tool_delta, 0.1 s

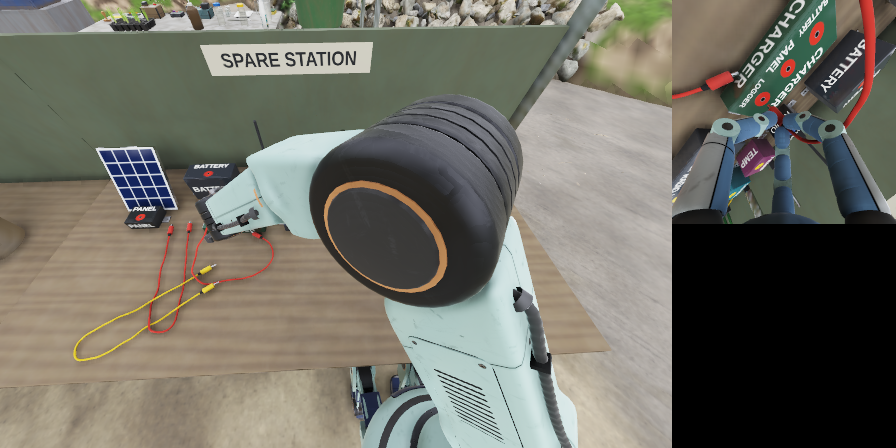R -252 488 408, -24 71 66, -24 -70 67, 8, tips 0 -18 147, 9 2 144, -8 2 144. Base. Head -3 54. Camera 582, 0 81 58, 100 0 0

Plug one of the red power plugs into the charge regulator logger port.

R502493501499501501493t500500500i490499495m511498494 E500499
